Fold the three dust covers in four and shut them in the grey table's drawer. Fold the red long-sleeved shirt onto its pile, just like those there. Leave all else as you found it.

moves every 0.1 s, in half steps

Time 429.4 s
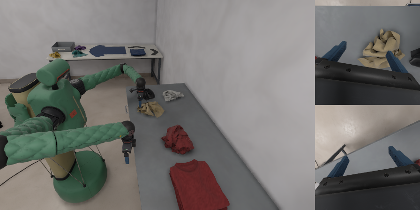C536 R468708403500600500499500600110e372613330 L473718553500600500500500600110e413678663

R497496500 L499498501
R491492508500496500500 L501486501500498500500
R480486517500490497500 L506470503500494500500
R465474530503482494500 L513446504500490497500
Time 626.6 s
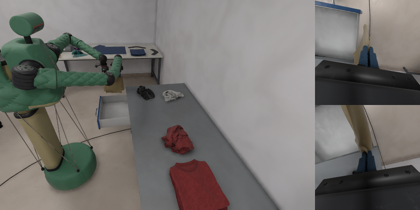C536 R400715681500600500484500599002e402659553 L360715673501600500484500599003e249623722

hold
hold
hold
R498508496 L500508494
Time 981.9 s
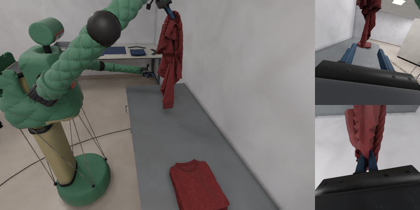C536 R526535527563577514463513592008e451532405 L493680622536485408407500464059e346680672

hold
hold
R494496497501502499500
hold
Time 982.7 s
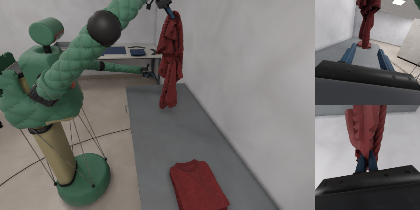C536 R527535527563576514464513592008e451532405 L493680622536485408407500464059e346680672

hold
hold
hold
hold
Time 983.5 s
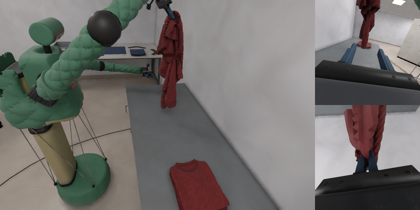C536 R527535527563576514464513592008e451532405 L493680622536485408407500464059e346680672

hold
hold
hold
hold
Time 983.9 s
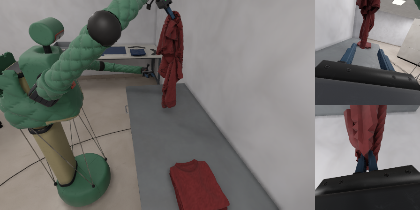C536 R527535527563576514464513592008e451532405 L493680622536485408407500464059e346680672

hold
hold
hold
hold
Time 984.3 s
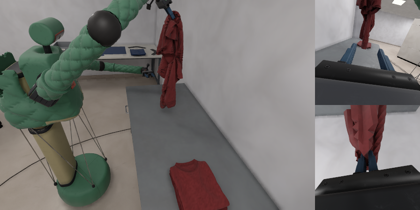C536 R527535527563576514464513592008e451532405 L493680622536485408407500464059e346680672

hold
hold
hold
hold
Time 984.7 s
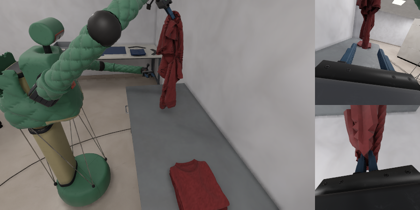C536 R527535527563576514464513592008e451532405 L493680622536485408407500464059e346680672

hold
hold
hold
hold
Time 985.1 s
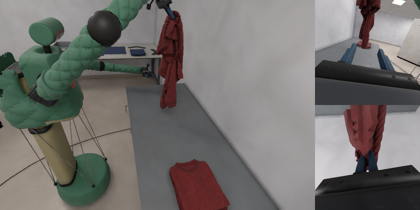C536 R527535527563576514464513592008e451532405 L493680622536485408407500464059e346680672

hold
hold
hold
hold
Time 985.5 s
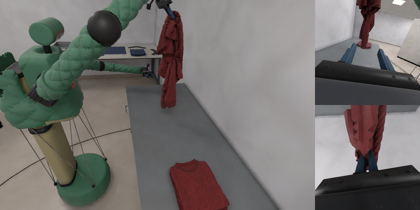C536 R527535527563576514464513592008e451532405 L493680622536485408407500464059e346680672

hold
hold
hold
hold
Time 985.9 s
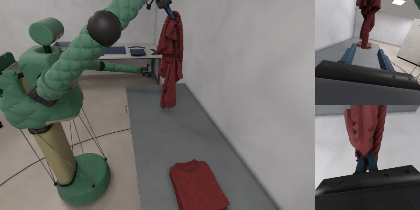C536 R527535527563576514464513592008e451532405 L493680622536485408407500464059e346680672

hold
hold
hold
hold
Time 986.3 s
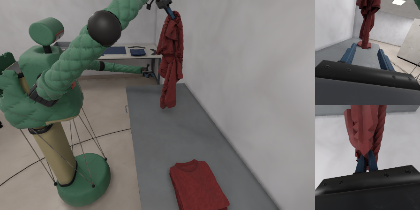C536 R527535527563576514464513592008e451532405 L493680622536485408407500464059e346680672

hold
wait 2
L500502479501496501503e509522487
L503508457504492504505e503540479
L507518432507486507500e501564466
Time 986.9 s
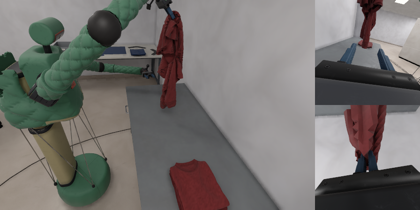C536 R527535527563576514464513592008e451532405 L493681617539488409408499461064e345683670

L509524414510484507507e499580456
L510526407510482507500e501588448
L512526406510480507500e503582446
L512526409510480507500e505552461
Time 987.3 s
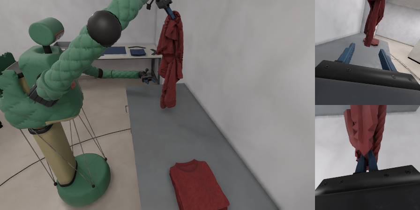C536 R527535527563576514464513592008e451532405 L496688598551496414414498449067e343698662

L511526410510482507505e510520482
L510528407510482507500e515502498
L510528407509480508500
L510528405509480508500
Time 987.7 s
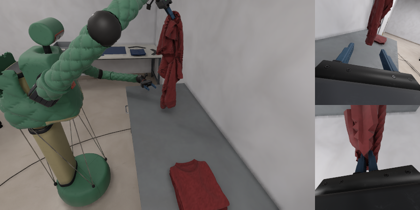C536 R527535527563576514464513592008e451532405 L498693582561504421421498439072e344699661

L509526409510482507505
L508524416510484507500
L509522424510484507500e559442524
L506518436509486505500e562440521
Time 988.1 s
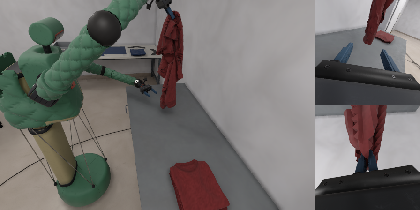C536 R527535527563576514464513592008e451532406 L501699563571512430430499429077e352690665

L503512454506492505500e552454514
L499506465504496504500e538480502
L498504469503496503503e525512487
L500504467503494503500e511548470
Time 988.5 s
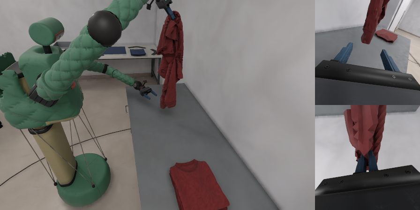C536 R527535527563576514464513592008e451532406 L502702557573515433433499426080e358684667

L501506469503494503500
L502506467503494503500e498582448
L502506464504494501500e495602431
L503510457506492503500e490624406
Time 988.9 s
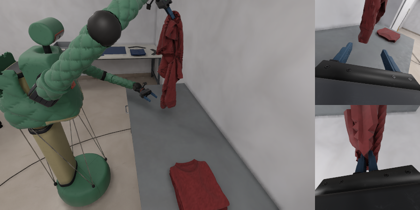C536 R527535527563576514464513592008e451532405 L502704551575518437436500423080e356701656

L502508464504492504500e492604413
L500502482501494501500
hold
hold
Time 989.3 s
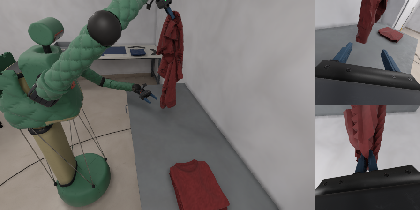C536 R527535527563576514464513592008e451531406 L503705548577520439438500421080e354715645

L499498499
hold
hold
L500498494
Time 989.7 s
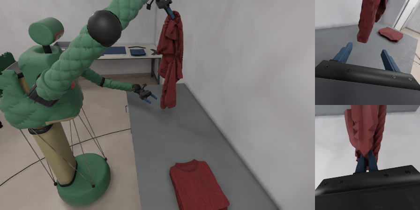C536 R527535527563576514464513592008e451531406 L503705548577520439438500421080e354715645

hold
hold
L500496497
hold
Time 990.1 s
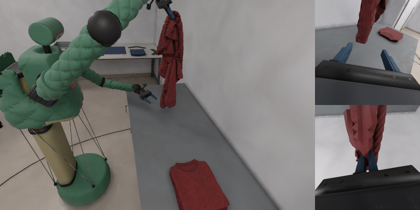C536 R527535527563576514464513592008e451531406 L503705547577520439438500421080e354715645

hold
L511496497500500500503e518510486
L527496497500500500508e526526467
L543494490e538540445
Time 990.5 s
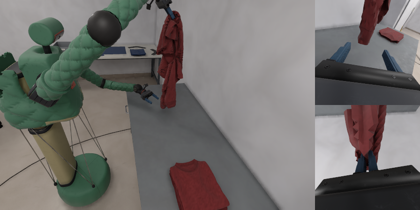C536 R527535527563576514464513592008e451532406 L507705547577520439438500421088e356718642

L553496486e545550425
L558498474e550560405
L555502466e549560397
L553504459e553542411
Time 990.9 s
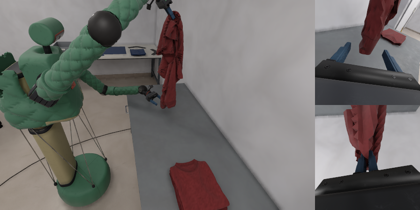C536 R527535527563576514464513592008e451532406 L519705542577520439438500422088e364729624

L549506460e549530421
L539504465e542528423
L527502473e534520441
L515498486e522506472
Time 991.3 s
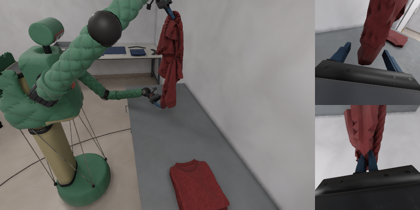C536 R527535527563576514464513592008e451531406 L527707536577520439438500421088e371735610

hold
hold
L497496500500500500471
hold
hold
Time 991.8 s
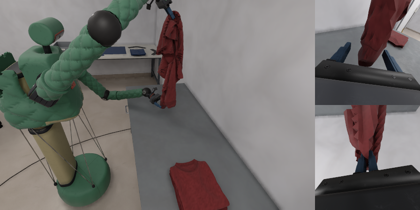C536 R527535527563576514464513592008e451531406 L527707536577520439438500421080e372735609

hold
hold
hold
L496496499500500500471
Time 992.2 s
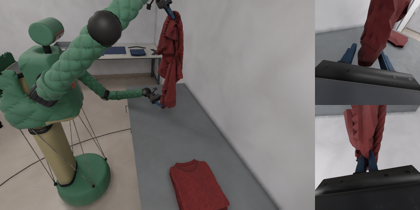C536 R527535527563576514464513592008e451531406 L527707536577520439438500421059e372735609

hold
hold
L499498499
hold
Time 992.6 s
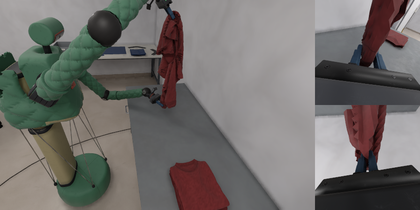C536 R527535527563576514464513592008e451531406 L527707536577520439438500421030e372735609

hold
hold
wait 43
L499496499500500500490
L499496499500500500490
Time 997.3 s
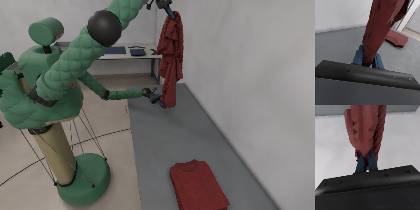C536 R527535527563576514464513592008e451531406 L527707536577520439438500421020e372735609

L497496497501500499490
L497498497501500499490
L497498497500500500494
L499496499500500500495
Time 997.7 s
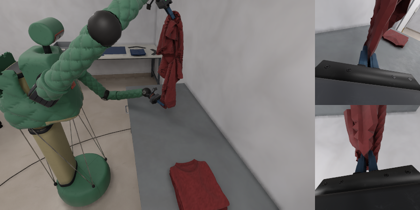C536 R527535527563576514464513592008e451531406 L527707536577520439438500421004e372735609

hold
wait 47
L497496500
hold
L497496500
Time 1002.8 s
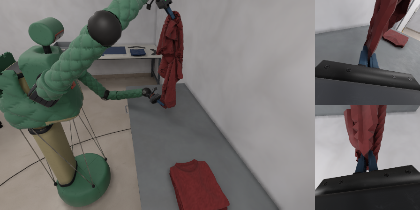C536 R527535527563576514464513592008e451531406 L527707536577520439438500421003e372735610

hold
hold
R499502483501500501500 L492488512503502503500
R502510464500500503500 L486476528506506503500
R507520444499500507500 L481462548511510502500
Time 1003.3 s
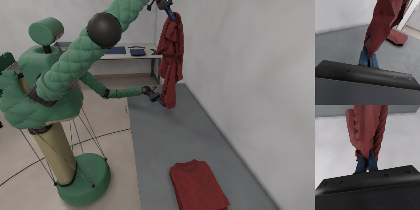C536 R527537523562577514464512592008e451533403 L525704540575522438436501423003e372733613

R507526432498500509500e512528460 L476454557513512504500
R510530423498500509500e510530453 L473446567513512504500
R508528422499500507500e509532451 L471446565513514504500
R509530424498500509500e510536456 L471448565514514505500
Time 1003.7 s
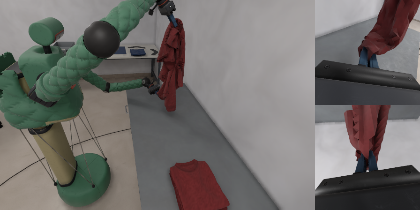C536 R530544508557581513463511592008e452538391 L520694553569530434430507429003e371723629

R510528423498500509500e510534458 L474448565514514505500
R510528423499500510500e509534457 L474448568514514505500
R509528424499500510500e506532460 L474450565513514504500
R509532424498502509500 L473448567516514503500
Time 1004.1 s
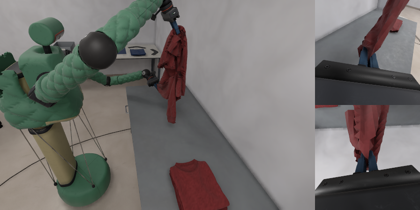C536 R532550495551585512462510592008e451543380 L516686566562538432424511436003e371712642

R507536429498502509500 L473448567516514503500
R506542436498500509500 L473448570514514505500
R505550446498500511500 L474452568513514506500
R503558454498500511500e512534478 L475452567515516508500
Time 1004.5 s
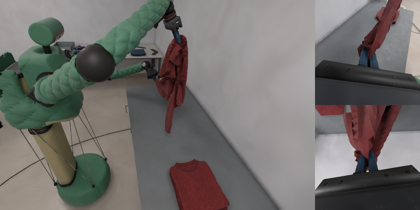C536 R534560481545589510461509592008e451551371 L510675582553548430417515446003e370700653

R502564459498500511500e510532480 L477452568515518511500
R499570462496500510500e512536481 L477450574516520515500
R499570465498502509500e515538484 L479454572518520516500
R499570465499502510500e513538485 L480454573518520519500
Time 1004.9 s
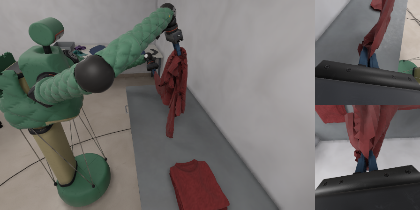C536 R535576474538592508461508592008e451557364 L506666597538561430409511460003e373687660

R501572463498500511500e513538485 L480454573520520520500
R501572463498500511500e513538485 L480454573520520520500
R499568465499500510500e513536488 L481454572518520519500
R497556470499500507500e512532492 L485464559514516515500
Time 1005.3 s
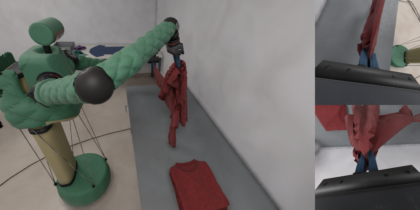C536 R536591467531595507460506592008e452564359 L503657612520573435403503474003e379674665

R497540476497500506500e511522499 L487470545512512511500
R498518487 L490484523507506507500
hold
L497496500
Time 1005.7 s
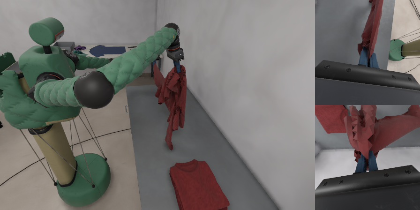C536 R536595465529595506460506591008e451567357 L502655616514577437403500478003e381669666

hold
hold
hold
R498496496
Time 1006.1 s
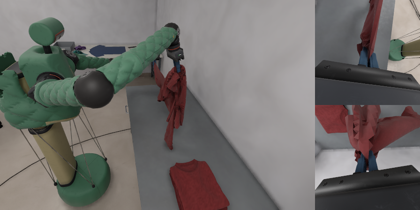C536 R536595465529595506460506591008e451567357 L502655616514577437403500478003e381669666

hold
hold
hold
R495510509501500501500 L495496506
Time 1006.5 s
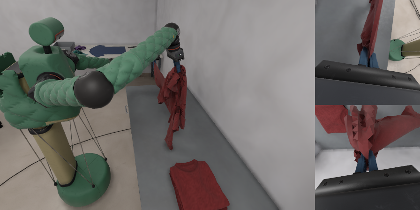C536 R536595465529595506460506591008e451567357 L502655616514577437403500478003e381669666

R493526523 L494498516
R491546540500500503500 L492498527503500500500
R489556552499500504500 L491498535504502501500
R488566559499500504500e541512550 L489496539504502501500
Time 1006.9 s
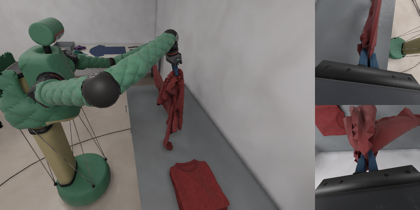C536 R534606474526596506460505591008e456569361 L500655623513578439402500478003e380668667

R488566559499500504500e540512552 L489496536504500501500
R486566557499500504500e540514554 L488494538
R485566556499500504500e540518554 L486496536504500501500
R486564557500500503500e541520556 L488496538504500501500
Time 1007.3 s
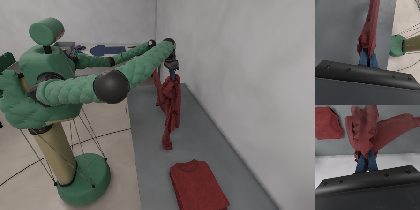C536 R532620487523597505460505591008e462570369 L499655631513580441402500478003e377666669

R488564559502500504500e542522559 L488496535506500500500
R489566557502500504500e542524561 L489496536
R488566556499500504500e542526564 L489498536504500501500
R486566557499500504500e542528567 L489498536504500501500
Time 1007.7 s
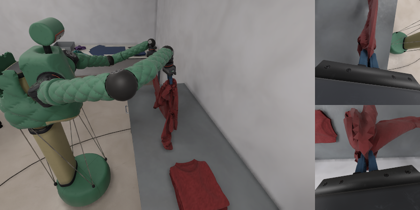C536 R531632498521598504460505591008e468574378 L497655638513581443402500478003e375663671

R488566556500500506500e541532566 L488500535504500501500
R488566556500500506500e539532570 L488502535
R488566556499500507500e538534572 L489504533504500501500
R486564557499500507500e537534573 L489506533
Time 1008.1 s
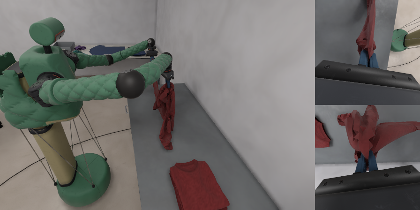C536 R528649512516599503459504591008e475578390 L495657646512583445402500478003e372662672

R488566556499500507500e535538572 L489506533503500500500
R486566557500500506500e534540573 L489510533503500500500
R488566556500500506500e533546575 L490514532504500501500
R486568557499500507500e530546578 L490514532
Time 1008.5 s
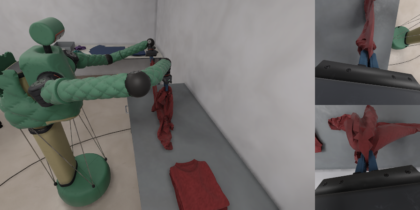C536 R526663524511599502459503591008e480584402 L493660654512584447402500478003e370661673

R488566556499500507500e527546578 L489514530503500500500
R488566556499500507500e526548579 L489514530503500500500
R486566557499500507500e524554581 L490514532504500501500
R486568557499500507500e522554581 L490516532
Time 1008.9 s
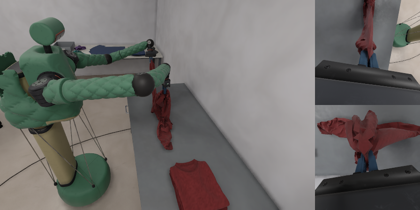C536 R524678536505600501459502591008e485592415 L492664661511585448402500478003e367660674

R488566556500500506500e519556581 L490516529503500500500
R489564554500500506500e516558578 L489514530503500500500
R486568555500500506500e513560581 L489516530504500501500
R487568553e510558579 L490516532
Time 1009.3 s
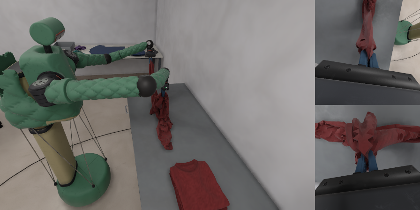C536 R522692548501600500459500591008e487601428 L490668668511586450402500478003e365660675

R487570550500500503500e507560579 L489516530503500500500
R488572546e504560573 L489514530504500498500
R487574545e501560571 L489516530
R487572545 L492514530504500501500
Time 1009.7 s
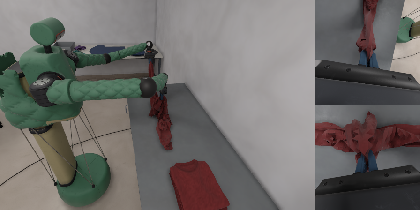C536 R520708559500600500459500591008e488610440 L489672675511587452402500478003e363660676

R485570543 L492514530
R489558536 L493510523
R491542525 L492508517503500500500
R495520512
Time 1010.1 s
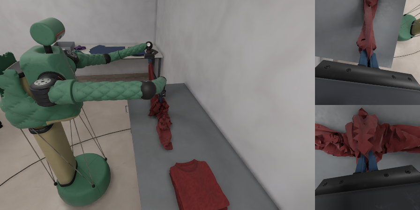C536 R518720566500600500459500591008e488619449 L488675680510588453402500478003e362660676

hold
hold
hold
R499498499501500499540
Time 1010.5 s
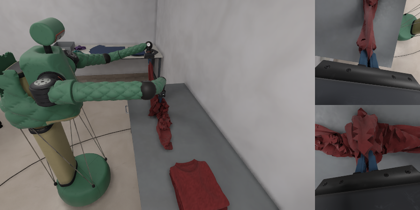C536 R518720566500600500459500591008e488620450 L487675680510588454402500478003e362660676

R499500499500500500540
R499498499500500500540
R497496497500500500538
Re500510518
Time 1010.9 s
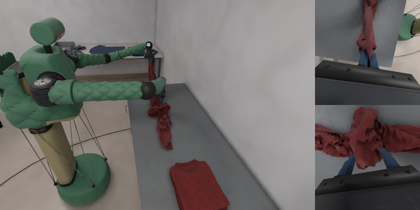C536 R518720566500600500459500591070e488620450 L488675680510588454402500478003e362660676

hold
hold
R500482494
R501460490
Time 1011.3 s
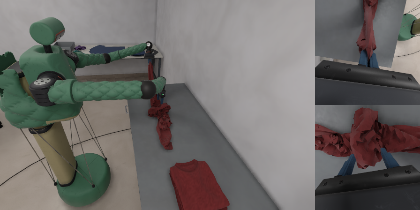C536 R518718566500600500459500591070e488619450 L488675680510588454402500478003e362659676

R503430484e500476497
R502410480e498458490
R504406471
R506420460
